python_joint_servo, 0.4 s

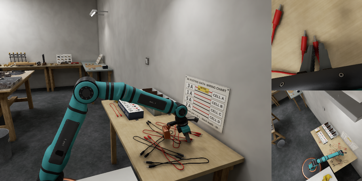R joints 19 19 92 -6 48 -164, 863 -288 18, 31 -19 -93, -51 -86 0, 11. Camera 76 -890 619, 51 81 -28, 85 -53 1
arm.servo_j([0.324, 0.340, 1.600, -0.108, 0.834, -2.869])
arm.gripper.move(0.011)

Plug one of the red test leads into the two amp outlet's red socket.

arm.servo_j([0.322, 0.310, 1.544, -0.105, 0.896, -2.777])
arm.gripper.move(0.000)
